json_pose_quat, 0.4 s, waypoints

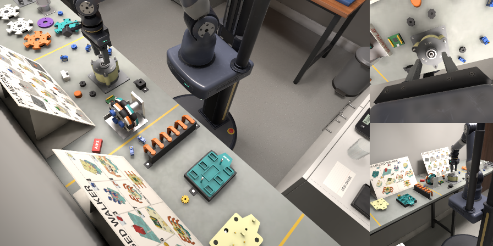R 431 -121 990, 0 -1 -100, 15 -99 1, 54. Base. Camera 627 627 1669, -35 -41 -84, -81 58 6
{"arm": {"position": [0.431, -0.121, 0.990], "rotation": [0.003, 0.997, 0.076, -0.001], "gripper": 0.054}, "base": [0.000, 0.000, 0.000]}

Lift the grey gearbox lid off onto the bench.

{"arm": {"position": [0.431, -0.121, 0.956], "rotation": [0.002, 0.997, 0.076, 0.000]}}
